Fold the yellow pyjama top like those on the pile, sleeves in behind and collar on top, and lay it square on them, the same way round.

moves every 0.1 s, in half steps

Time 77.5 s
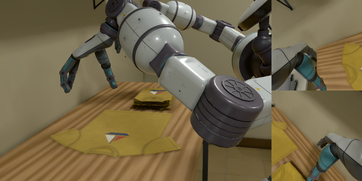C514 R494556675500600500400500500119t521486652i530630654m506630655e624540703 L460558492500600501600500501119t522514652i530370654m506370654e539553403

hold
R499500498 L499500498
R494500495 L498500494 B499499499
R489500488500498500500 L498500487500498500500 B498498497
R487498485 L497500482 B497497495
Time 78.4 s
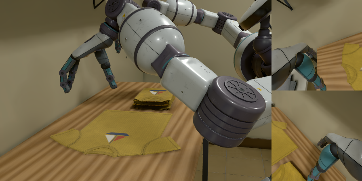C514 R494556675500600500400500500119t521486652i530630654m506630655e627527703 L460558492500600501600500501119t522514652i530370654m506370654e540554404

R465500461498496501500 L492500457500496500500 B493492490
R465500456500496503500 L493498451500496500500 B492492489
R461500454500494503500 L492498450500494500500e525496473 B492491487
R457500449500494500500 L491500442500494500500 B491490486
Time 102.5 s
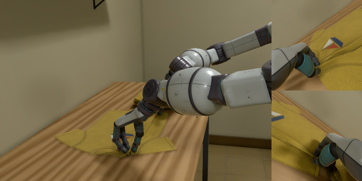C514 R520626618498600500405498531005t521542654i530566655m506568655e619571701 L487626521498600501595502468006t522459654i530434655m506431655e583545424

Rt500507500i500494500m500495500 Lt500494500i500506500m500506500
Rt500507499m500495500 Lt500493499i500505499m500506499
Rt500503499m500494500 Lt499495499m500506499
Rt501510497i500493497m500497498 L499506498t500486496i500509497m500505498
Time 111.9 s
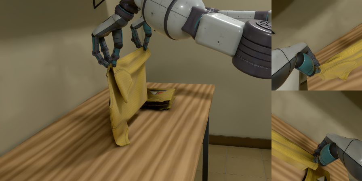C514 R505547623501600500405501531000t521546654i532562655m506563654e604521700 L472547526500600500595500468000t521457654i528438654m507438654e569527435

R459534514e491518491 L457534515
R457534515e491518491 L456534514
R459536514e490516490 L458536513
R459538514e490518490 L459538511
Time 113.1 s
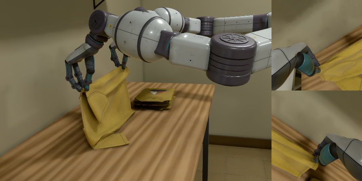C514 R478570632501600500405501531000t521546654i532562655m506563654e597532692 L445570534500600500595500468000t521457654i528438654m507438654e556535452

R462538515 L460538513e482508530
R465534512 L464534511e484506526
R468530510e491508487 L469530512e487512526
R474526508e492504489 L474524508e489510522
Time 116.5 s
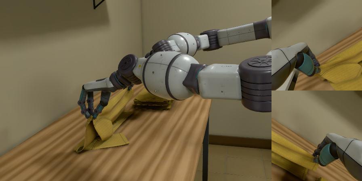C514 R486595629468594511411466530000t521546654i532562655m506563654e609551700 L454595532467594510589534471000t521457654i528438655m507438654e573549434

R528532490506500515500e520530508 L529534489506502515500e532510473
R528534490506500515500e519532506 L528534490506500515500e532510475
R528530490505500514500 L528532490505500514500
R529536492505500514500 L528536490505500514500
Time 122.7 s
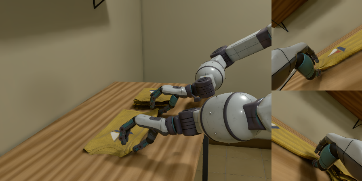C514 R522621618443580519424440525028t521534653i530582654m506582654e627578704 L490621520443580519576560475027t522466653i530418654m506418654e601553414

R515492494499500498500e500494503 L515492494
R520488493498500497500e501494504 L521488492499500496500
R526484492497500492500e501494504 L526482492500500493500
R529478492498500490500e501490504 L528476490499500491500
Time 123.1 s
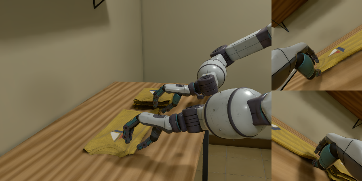C514 R527619616445581518423442526026t521535653i530581655m506581654e627576704 L494619518445581518577558475026t521465653i530418654m506418654e603548412

R526470492498500490500e498486504 L526472492495500489500
R521468492496500488500e493482505 L521468492494500487500
R517470493495500486500e491482504 L517468496495500486500
R511470495495500486500e491480504 L512472496498500487500
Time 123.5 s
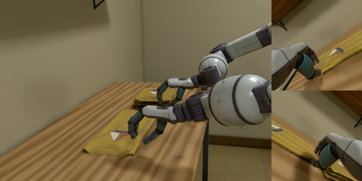C514 R532613614452586516418450527026t521535653i530581655m506581654e626573706 L499613517452586515582550473026t521465653i530418654m506418654e605540410

R506482498 L506482498499500491500
hold
hold
R497500500
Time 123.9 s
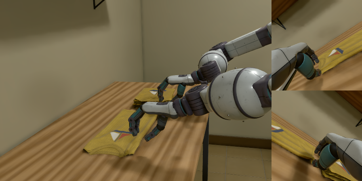C514 R533611614455588515416453527026t521535653i530581655m506581654e625571706 L500610516455588515584547472026t521465653i530418654m506418654e605538409

hold
hold
R494498499500498500500t500496500i500504500m500504500 L501496504500502500500t500504500i500496500m500496500
R488494496500496497500t500492500i500508500m500508500 L500494510497506500500t500507500i500493500m500493500
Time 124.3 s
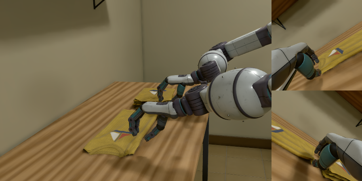C514 R532611614455588515416453527027t521534653i530582655m506582654e625571706 L500610517456588515584547472027t521466653i530418654m506418654e605538409

R481490494500494497500t500489500i500511500m500511500 L498492514497508500500t500511500i500490500m500490500
R477490492500492497500t500491500 L500492517497508500500t500509500i500492500m500492500
R473488490502488496500i500505500m500505500 L501490522496510498500
R469486490502486496500 L501488526496514498500
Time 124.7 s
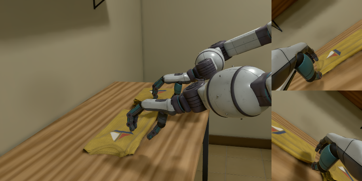C514 R527608612457589513413455521048t521524653i530592655m506593654e623569706 L500608521457589515582545465048t521476653i530408654m506408654e604539410

R462484488502484496500e484470501 L499486530496516498500i500499500
R458484485501482494500e483468500 L500486532495518496500
R454482483501480494500e483468500 L500484534495520496500
R454482483501478494500e482468498 L500486539495522496500
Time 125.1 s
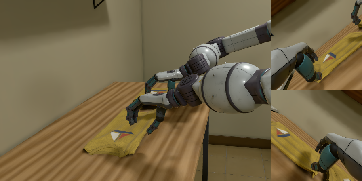C514 R519605609459591509410458509050t521523653i530593655m506593654e619562706 L500605527461591517578542453049t521477653i530407654m506407654e602540411

R453484482503478493500e479466498 L499486540495522496500
R451486483503476493500e479466495 L498484538495522496500
R450486481503476493500e479466495 L499486537493522497500
R454488483503476493500e480470492 L500488539493524497500
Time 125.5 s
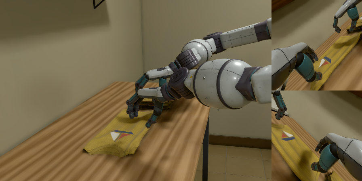C514 R509602605462592505408463492050t521523653i530593655m506593654e614555704 L501603536466592519570538439049t521477653i530407654m506407654e597542414

R456490482503478493500e477466492 L501492536492524496500
R456490482501478494500 L500492534494524495500
R459492483501476494500 L500494534494522495500
R460494484503476493500 L499494533493522497500
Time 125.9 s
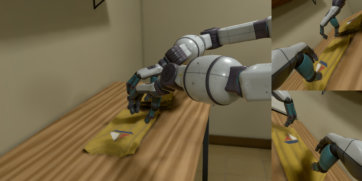C514 R500600601466594501409467476050t521523653i530593655m506593654e609548702 L501601543473594519559532426049t521477653i530407654m506407654e591543418

R461496483503476493500 L501498533493524497500
R461498483501478492500 L499498530495524496500
R462502485501478492500 L499502530494522495500
R464502484503476493500e472460478 L498502528492522496500
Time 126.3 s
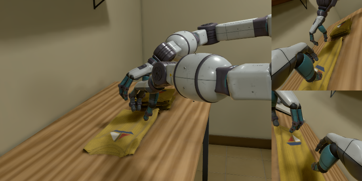C514 R492600597472596498412474460050t521523653i530593655m506593654e603541698 L501601550478596519546527416050t521477653i530407654m506407654e585545423

R467502484503476493500e474460477 L499504530493524497500
R470504485503478493500e470458472 L499504530493524497500
R470506485503478493500e471464469 L501506529492522496500
R470508485503478493500e471472466 L501508526494522495500
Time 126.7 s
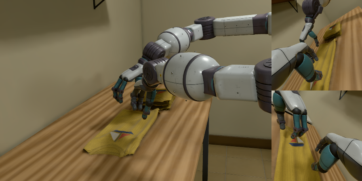C514 R485601593477597496419479445050t521523653i530593655m506593654e597532692 L502602556484597517531521407050t521477653i530407654m506407654e579548429

R470508485503478493500e473480465 L497508524495522496500
R472512485503476493500e476494466 L500512524493522497500
R474514484503476493500e474510462 L499514523492522496500
R475514486503478493500e476522463 L498514521492524496500
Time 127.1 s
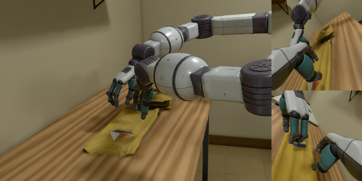C514 R479604590483598495429484431050t521523653i530593655m506593654e591530684 L501605561489598514516516403050t521477653i530407654m506407654e573551435

R477520484503478493500e478534462 L499516523492524496500
R478520486503478493500e479538459 L498516521493522497500
R480522485503476493500e478538454 L499520520493522497500
R481522484504476495500e477536450 L498520518492522496500
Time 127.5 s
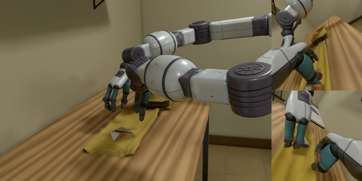C514 R475608587489599495441489420050t521523653i530593655m506593654e586538675 L501608565493599511499511401050t521477653i530407654m506407654e567554443

R482524485505478494500 L499522516492522496500
R484524487503478493500 L499522516495522496500
R486524488503480493500 L500524514495520496500
R489524488504482495500 L499522513493518497500
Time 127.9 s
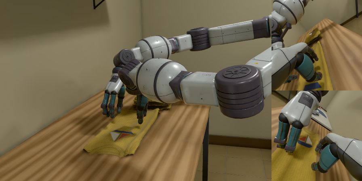C514 R471613584495600496455494411050t521523653i530593655m506593654e582545663 L501613569498600507483507402050t521477653i530407654m506407654e562557451

R490520490504484495500 L500518510493516497500
R493520493502486496500 L501516509496514498500
R493516493503488498500 L499516506496512498500
R495516493503490498500 L499514506496510498500
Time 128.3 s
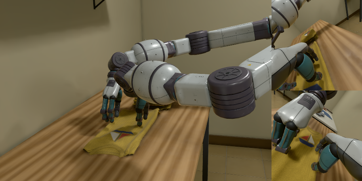C514 R470617582498600497465496407050t521523653i530593655m506593654e579548653 L501617570500600504473504404050t521477653i530407654m506407654e559559457

R498510494502492499500 L499510506497508500500e490496514
R499508498500494497500 L500508503497506500500
R499504498
L500502500
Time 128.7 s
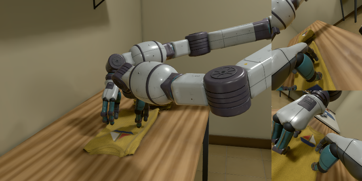C514 R470619581500600497469497405050t521523653i530593655m506593654e578549648 L501619571501600502468502405050t521477653i530407654m506407654e557559459

hold
hold
hold
hold
R500502500 L500502500
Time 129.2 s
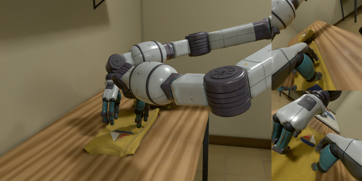C514 R470619581500600498469498405050t521523653i530593655m506593654e578549648 L501619571501600502469502405050t521477653i530407654m506407654e557559459

R500504500 L500506500
R500508500 L500510500
R498510501 L500510500
R498512501 L500512500
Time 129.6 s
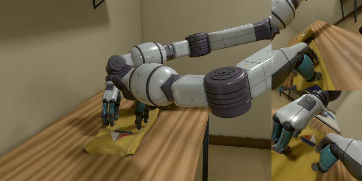C514 R469621581500600498469498405050t521523653i530593655m506593654e578550648 L501621571501600502469502405050t521477653i530407654m506407654e557560459

R500512500 L502512499
R500512497 L503512500
R499510498 L500512500
R500510500 L500510500
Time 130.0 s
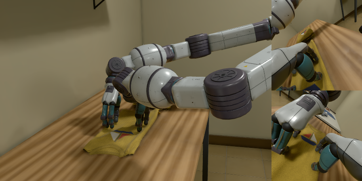C514 R469623581500600498469498405050t521523653i530593655m506593654e578551646 L501623571501600502469502405050t521477653i530407654m506407654e558561460

R500508500 L500506500
R500504500 L500502500
hold
hold
R500502497 L500504500
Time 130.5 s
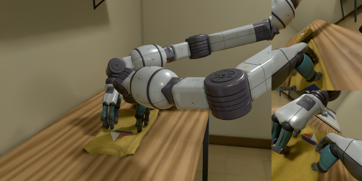C514 R469624581500600498469498405050t521523653i530593655m506593654e578552646 L502624571501600502469502405050t521477653i530407654m506407654e558561460

R498504494 L500506500
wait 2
R500500500
L500500500
hold
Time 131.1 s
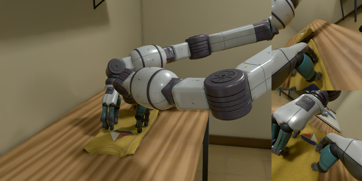C514 R469625580500600498469498405050t521523653i530593655m506593654e577552645 L502625571501600502469502405049t521477653i530407654m506407654e558561460

R500502500 L500502500
R500504500 L500504500
R500504500 L500504500
hold
L500502500
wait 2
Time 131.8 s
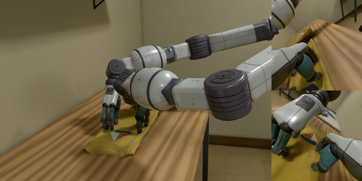C514 R469625580500600498469498405050t521523653i530593655m506593654e578552645 L502625571501600502469502405049t521477653i530407654m506407654e558562460

hold
R500504500 L500504500
R500506500m500500501 L500506500
hold
R498502501
Lm500499500
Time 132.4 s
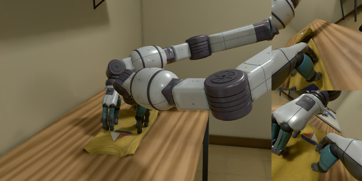C514 R469625580499600498469498405050t521523653i530593655m506593655e578553645 L502625571500600502469502405050t521477653i530407654m506407654e558562460

Rm500501500
Rt501502500i500498500m500497500 Lt500498500i500501500m500501500
R500504500t500505500i500495500m500494499 Lt500495500i500504500m500505500
hold
Ri500495500m500494500 Lt500495500i500504500m500505500
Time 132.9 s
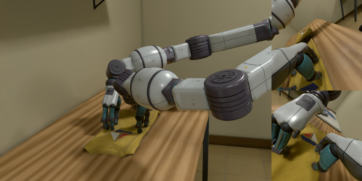C514 R469626580500600498469498405042t521526653i530589655m506588654e578553645 L502625571500600502469502405043t521474653i530410654m506411654e558562460

R498504501t500504500i500495500m500495500 Lt500495500i500504500m500505500
Rt500504500i500495500m500495500 Li500504500m500505500
Ri500495500m500495500 Lt501495500i500504500m500505500
Rt500505500i500495500m500495500 Lt501495500i500504500m500505500
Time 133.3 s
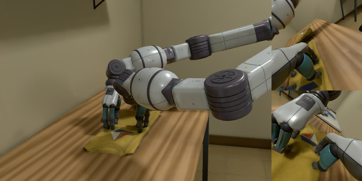C514 R469626581500600498469498405034t521528653i529583655m506582655e578553645 L502625571500600502469502405035t521471653i530414654m506416654e558562460

Ri500495500m500495500 Lt501495500i500504500m500505500
Rt500505500i500495500m500495500 Lt500495500i500504500m500505500
Rt500505500i500495500m500495500 Lt500494500i500504500m500505500
Rt500505500i500494500m500495500 Lt500494500i500504500m500505500
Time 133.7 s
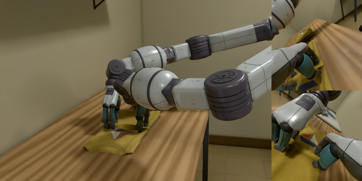C514 R469626581500600498469498405024t521533653i529577655m506576655e578553645 L502625571500600502469502405025t521466654i530419654m506422655e558562460

Rt500506500i500494500m500495500 Lt500494500i500504500m500505500
Rt501506500i500494500m500495500 Lt500494500i500505500m500505500
Rt501506500i500494500m500495500 Lt500493499i500505500m500505500
Rt500506500i500494500m500494500 Lt500493499i500505500m500505500
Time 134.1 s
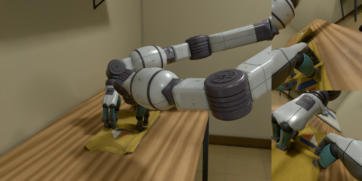C514 R469625581500600498469498405013t521538654i529571655m506571655e578553645 L502625571500600502469502405014t521460654i530424655m506428655e558562460

Rt500507500i500493500m500494500 Lt501493500i500505500m500506500
Rt500507499i500493499m500494499 Lt501495500i500506500m500506500
Rt500508499i500492499m500494499 L499506498t501494500i500506500m500506500
Rt500503499m500494499 Lt501498499i500507499m500507499
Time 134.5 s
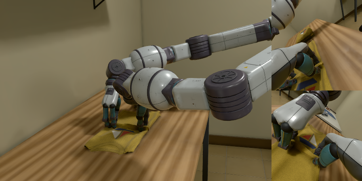C514 R469625581499600498469498405005t521540654i530566656m506566655e578553645 L502625571500600502469502405007t521458654i530428656m505432656e558562460

Rm500494500 Li500508499m500507499
Rt501515496i500491497m500496498 Li500508499m500502499
Rt502527492i499484494m501493496 Li500507499
Rt504535487i499479491m501491494 Lt500496499i500504499m501503499
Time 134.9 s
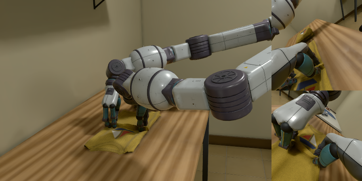C514 R469625581499600498469498405002t521541654i529563655m506564655e578553645 L502625571500600502468502405006t521460654i530433656m505434655e558562460

Lt501485496i500509496m501507497
Rt504534487m501490495 Lt503475492i499515493m501510496
Lt504468488i499520491m501512494
hold
hold
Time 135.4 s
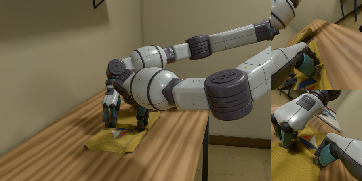C514 R469625581500600498469498405002t521541654i528563655m506564655e578553645 L502625571500600502469502405002t521458654i532436654m506436655e558562460

hold
R497500500 L499500498
R497494500e499488506 L500494500
R499484498e499482508 L500486500
R499474498 L500476500
